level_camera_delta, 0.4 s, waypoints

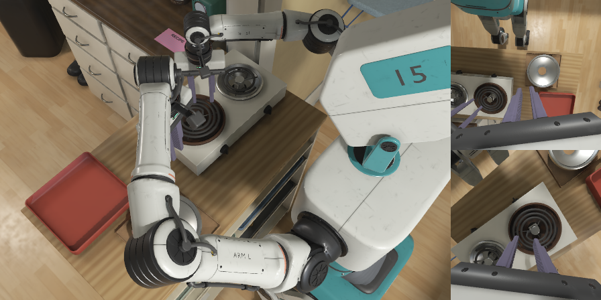R -68 887 709, 0 100 0, -100 0 -7, 40. L -119 754 450, 0 100 1, -49 1 -87, 20. Base. Camera 1043, 0 86 51, 100 0 0

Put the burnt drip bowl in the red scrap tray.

R472517478500503500500 L500500500500500500500 B500500500
